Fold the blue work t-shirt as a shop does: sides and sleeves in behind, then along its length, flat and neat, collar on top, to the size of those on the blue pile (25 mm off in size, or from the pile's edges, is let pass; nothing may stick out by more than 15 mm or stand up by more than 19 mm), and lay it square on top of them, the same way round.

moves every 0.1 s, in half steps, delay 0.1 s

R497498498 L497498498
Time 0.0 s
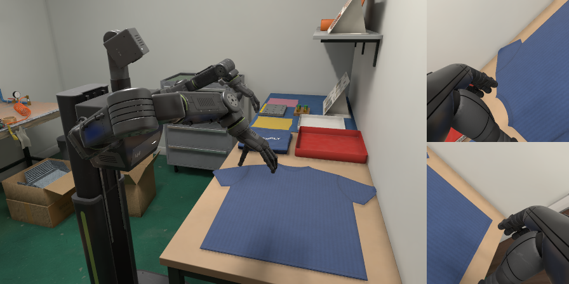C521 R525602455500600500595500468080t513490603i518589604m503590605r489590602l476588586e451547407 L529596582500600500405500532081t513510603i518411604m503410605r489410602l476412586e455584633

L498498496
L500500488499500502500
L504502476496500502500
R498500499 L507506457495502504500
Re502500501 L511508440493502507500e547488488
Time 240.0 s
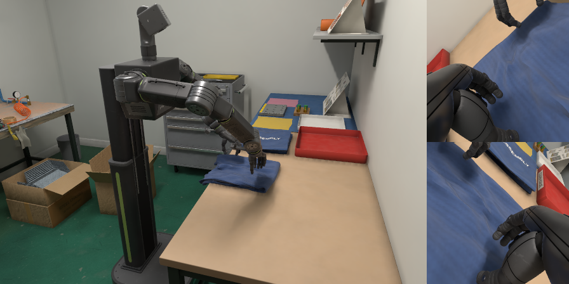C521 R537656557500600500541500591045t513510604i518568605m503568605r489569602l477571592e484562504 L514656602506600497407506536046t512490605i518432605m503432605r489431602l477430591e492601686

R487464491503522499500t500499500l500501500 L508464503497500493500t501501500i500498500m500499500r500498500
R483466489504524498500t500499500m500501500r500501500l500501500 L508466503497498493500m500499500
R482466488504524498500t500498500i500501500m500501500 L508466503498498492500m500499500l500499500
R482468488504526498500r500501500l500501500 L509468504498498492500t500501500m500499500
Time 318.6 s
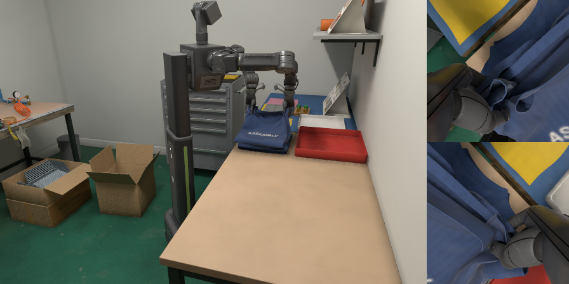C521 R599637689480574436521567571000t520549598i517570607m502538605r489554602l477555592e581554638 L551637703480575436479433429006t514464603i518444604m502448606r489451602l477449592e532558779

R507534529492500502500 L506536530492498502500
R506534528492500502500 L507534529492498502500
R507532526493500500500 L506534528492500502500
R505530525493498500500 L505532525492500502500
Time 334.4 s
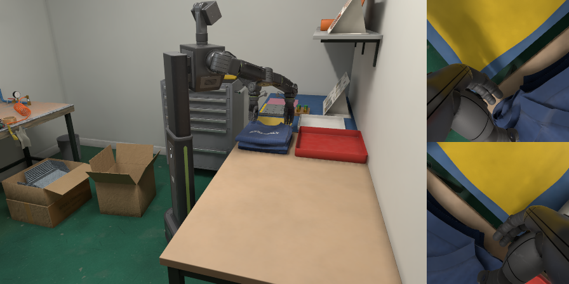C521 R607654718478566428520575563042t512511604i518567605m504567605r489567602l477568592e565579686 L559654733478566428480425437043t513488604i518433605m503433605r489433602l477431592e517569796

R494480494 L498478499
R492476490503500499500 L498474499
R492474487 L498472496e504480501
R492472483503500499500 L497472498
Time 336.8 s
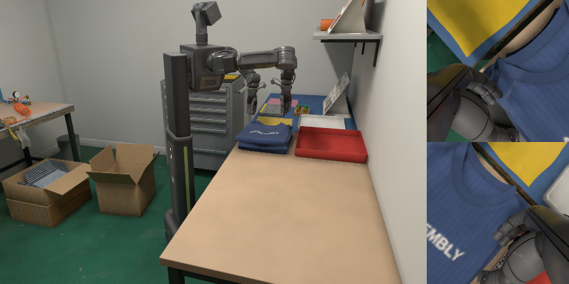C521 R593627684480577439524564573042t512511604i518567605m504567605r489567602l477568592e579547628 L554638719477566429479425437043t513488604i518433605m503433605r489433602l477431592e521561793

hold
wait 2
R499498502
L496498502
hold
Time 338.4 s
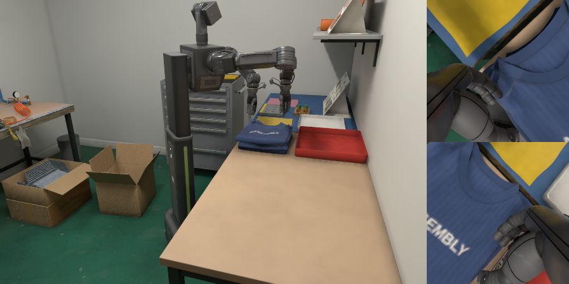C521 R590625679482579442525561575042t512511604i518567605m504567605r489567602l477568592e577546620 L554638719476566429479425438043t513488604i518433605m503433605r489433602l477431592e521561794

R461488439514494497500
R458488436514494497500
R455490434515494495500
R453492433517492497500
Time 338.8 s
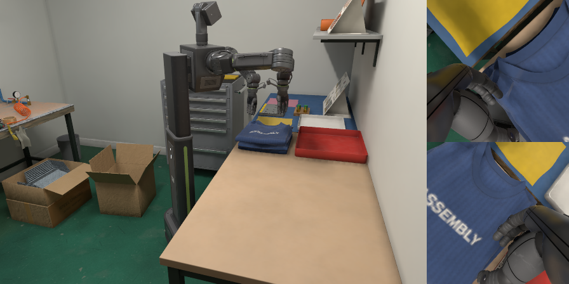C521 R585624669485584448524554581042t512511604i518567605m504567605r489567602l477568592e570547606 L554638719476566429479425438043t513488604i518433605m503433605r489433602l477431592e521561794

R452496430517492497500
R452496430517492497500
R451498432516492498500
R450498434514490497500
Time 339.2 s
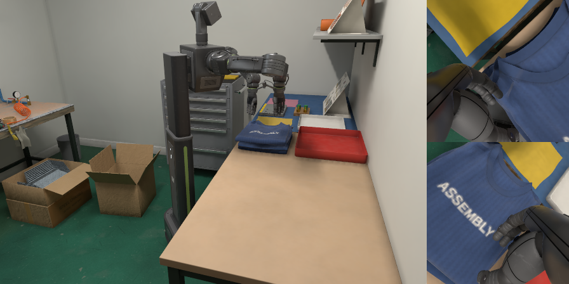C521 R578623658490589456521545587042t512511604i518567605m504567605r489567602l477568592e557551590 L554638719476566429479425437043t513488604i518433605m503433605r489433602l477431592e521561794

R451500437514490497500
R453500440514490497500
R454502446514490497500
R458502451513490499500
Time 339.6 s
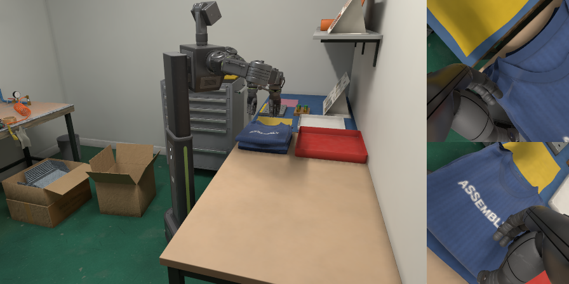C521 R570623648493593463517537591042t512511604i518567605m504567605r489567602l477568592e539557577 L554638719476566429479425437043t513488604i518433605m503433605r489433602l477431592e521561794

R462504456510492499500
R469504463507492500500
R478502476506496499500
R486500488503498499500
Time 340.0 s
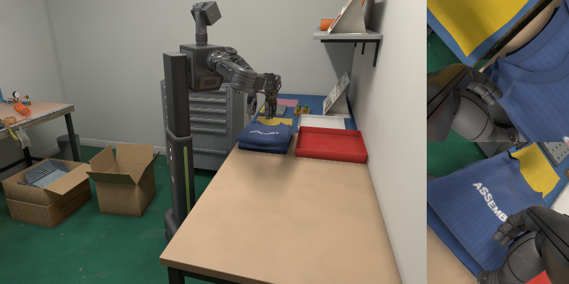C521 R564624640496595469513531594042t512511604i518567605m504567605r489567602l477568592e524561572 L554638719477566429479425437043t513488604i518433605m503433605r489433602l477431592e521561794

hold
R497498501
hold
hold
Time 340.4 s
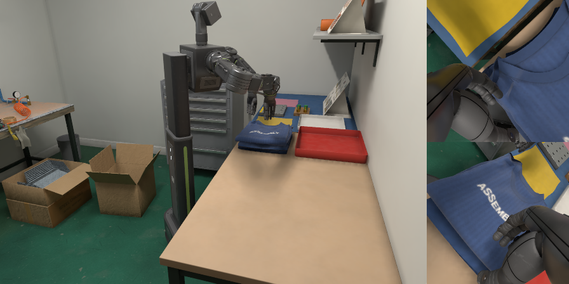C521 R563624638497596471512530595042t512511604i518567605m504567605r489567602l477568592e520562571 L554638719476566429479425437043t513488604i518433605m503433605r489433602l477431592e521561793

R508500517500502500500 L497498498503500499500
R520502535497504501500 L497498498506500499500
R534506551497506501500 L496498495507500497500
R541508561497506501500 L497500493509500497500
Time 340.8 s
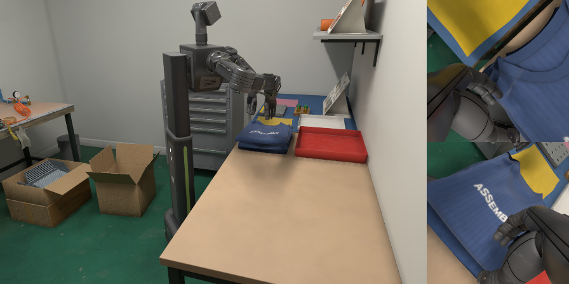C521 R565624641496595470513530594042t512511604i518567605m504567605r489567602l477568592e524561572 L554638719477567430479426436043t513488604i518433605m503433605r489433602l477431592e522561793

R546510568497508501500 L497500493511500495500
R545510573498508499500t500501500 L497500491512500496500t500499500e518482480
R548512577497510498500 L495500489513500494500i500501500
R549514578497510498500 L495502489513500494500
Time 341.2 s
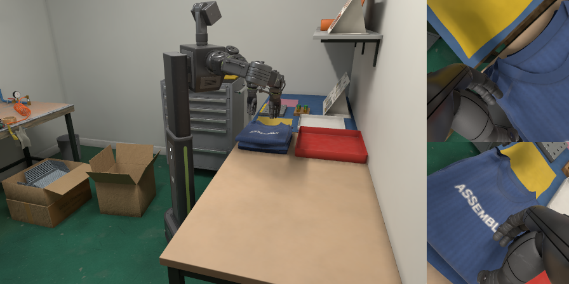C521 R573626652494595468517532593042t512512604i518567605m504567605r489567602l477568592e541557578 L554638718478572434477430432042t513488604i518433605m503433605r489433602l477431592e524559791

R549516578498510499500e599476579 L495502489513500494500
R548518580498508499500 L495504489515500495500
R546520576498508499500 L493506488515500495500
R541524572498508499500t500501500 L493506488516500494500r500501500
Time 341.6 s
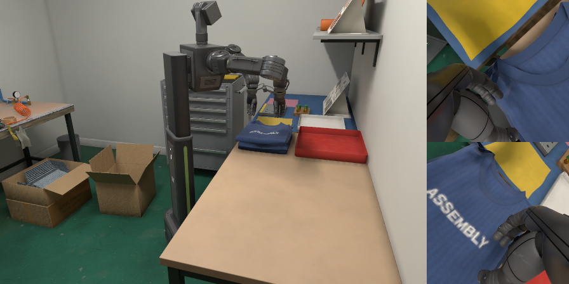C521 R581629665492594467522534591042t512512604i518567605m504567605r489567602l477568592e558553590 L554639716480577440476437426042t513488604i517434605m503433605r489433602l477431592e527557786

R536524569500508500500m500499500 L494506487516500494500m500501500
R532526564 L494506487516500494500
R529528562501506498500 L494510487515500495500
R526530558 L496512488515500495500
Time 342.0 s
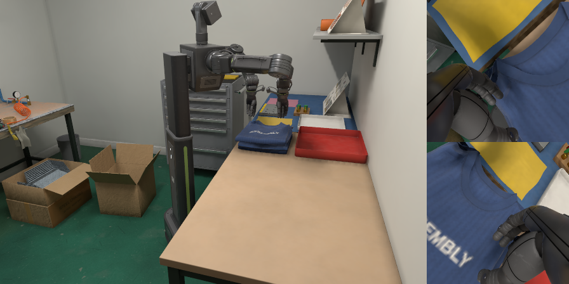C521 R587633676490594467525535590041t512513604i518567605m504566605r489567602l477568592e568553603 L553641714483583447474444421041t513488604i517434605m503434605r489434602l477431592e531556781

R525532557501504498500e537510567 L493516488515500495500
R523534553501504498500i500499500l500499500 L495518489516500494500t500499500i500501500l500501500
R520536546 L495520489516500494500
R517536543501504498500 L496520488513500494500
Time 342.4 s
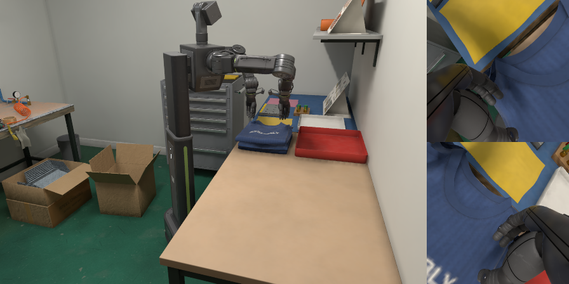C521 R592639685490594467527535590040t512513604i518566605m504566605r489567602l477568592e574554613 L553643712485588455472452417041t513487604i517434605m503434605r489434602l477432592e533557775

R516536537 L495522489513500494500
R513536535 L495522489512500496500
R510534528500502500500 L494522491512500496500
R507534526 L496520492512500496500
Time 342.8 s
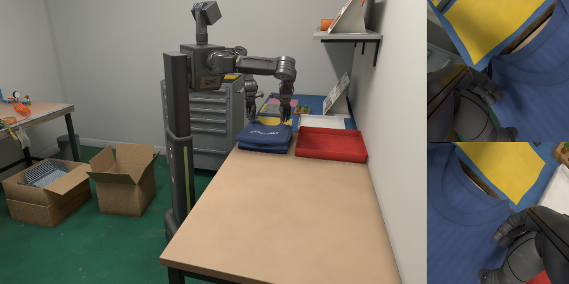C521 R595645691489594467529534589040t513513604i517566605m504566605r489567602l477568592e577558621 L553647710487591462471460413040t513487604i517435605m503434605r489434602l477432592e536559769

R506530520 L496518492509500497500
R502526516 L496516495509500497500e504520479
R501516510 L498510496e501518491
hold
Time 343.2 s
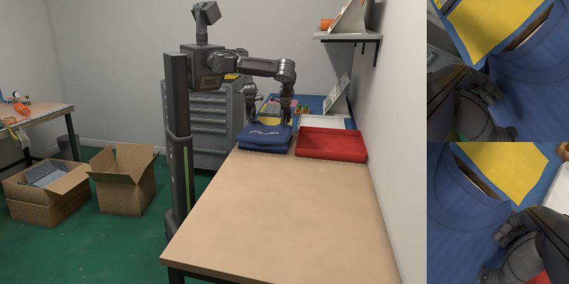C521 R596650694489594467529535589040t513513604i517566605m504566605r489567602l477568592e579561626 L553651709489594467471465411040t513487604i517435605m503434605r489434602l477432592e537561765

hold
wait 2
R497500501 L497502501
R497506501 L497506501e497514505
R497510501 L497512501e496518507
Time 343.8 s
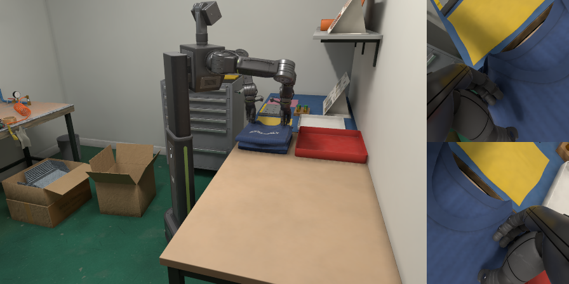C521 R596651695489594467529534589040t513513604i517566605m504566605r489567602l477568592e579562627 L553651709489594468470466411040t513487604i517435605m503434605r489434602l477432592e537563764

R497512501 L496514502e496520502
R496512502 L496514502
R497514501 L496514502
R497514501 L497514501
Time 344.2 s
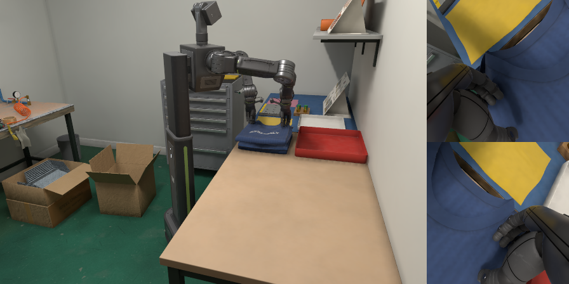C521 R596653695489594468529534589040t513513604i517566605m504566605r489567602l477568592e579563628 L553653709489594468470466411040t513487604i517435605m503434605r489434602l477432592e537566765

R497514501 L497514501
R497512501 L497514501
R497512501 L497512501e495520504
R497512501 L497512501e494522506
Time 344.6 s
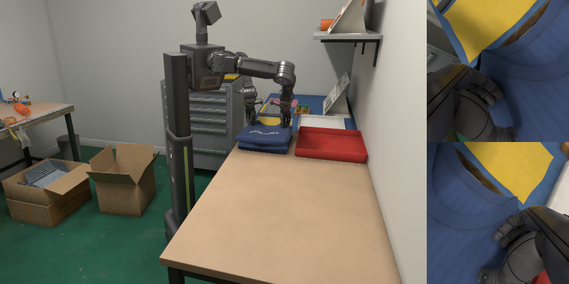C521 R596656695489594467529534589040t513513604i517566605m504566605r489567602l477568592e579565628 L553656709489594468470466411040t513487604i517435605m503434605r489434602l477432592e537567764

R497514501 L499514502
R497514501 L499514502
R497514501i500500501 L497516501i500499500r500499500
R497498501i500501501 L497498501
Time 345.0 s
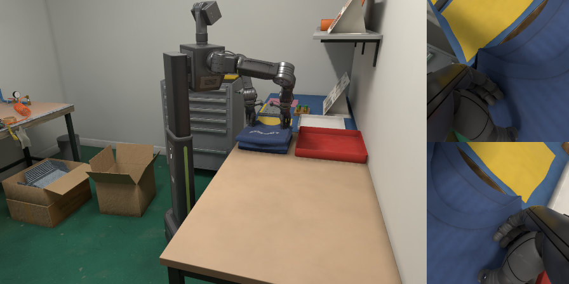C521 R596658695489594468529534589039t513513604i517565605m504565605r489567602l477568592e579566629 L553658709489594468470466411039t513487604i517435605m503435605r489435602l477432592e536570765

hold
Lm501499501
Ri501502500m499502500 Li500498500m501499501
Ri501503500 Lr500498501
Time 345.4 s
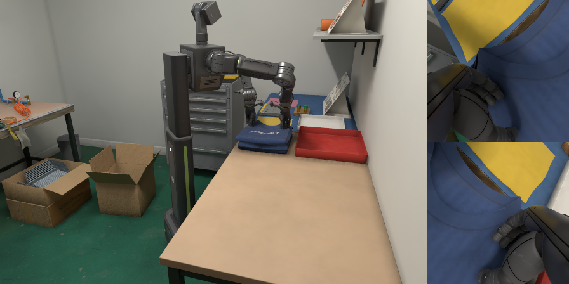C521 R596658695489594468529534589039t513513604i517565605m504565605r489567602l477568592e579566629 L553657709489594468470466411039t513487604i517435605m503435605r489434602l477432592e536571765

Lm500499501
hold
Li500498501m500499501
L499502502
Rm500501501 Lm500499500
Ri500502500
Lr500500499
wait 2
Ri500503501m501501500 Li501498499
hold
R498502503 L498502503
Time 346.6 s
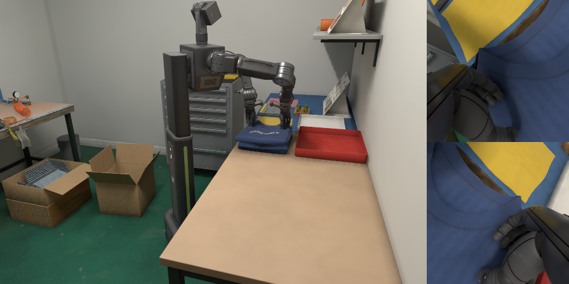C521 R596657695489594468529534589040t513513604i518566605m503566605r489567602l477568592e579566629 L553657709489594468470466411040t513487604i518435606m504434605r490434602l477432592e536571765

R498504506 L500504507m499498500
R499504509i500503500 L502504508r500499501
R501504510 L502504511
R501502510i500505500 L502502511i500497501m500497501
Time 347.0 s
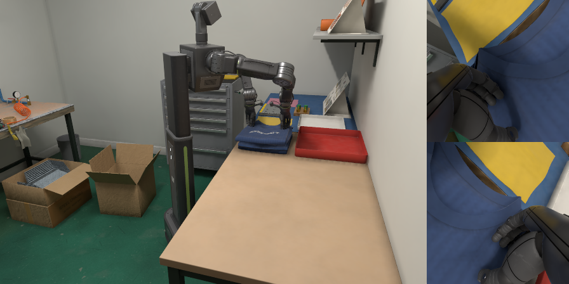C521 R596658695489594468530534589039t513513604i518564606m504565605r489567602l477568592e579566629 L553658710489594468470466411039t513487604i518435605m503435605r490434602l477432592e536571765

R502502511m499502501 L501502513
R502502511i500506500 L501502513
R502502511i500507500m499503501r500500499 L503502514i500495501m500496501
R501502510 L503502514i499495501
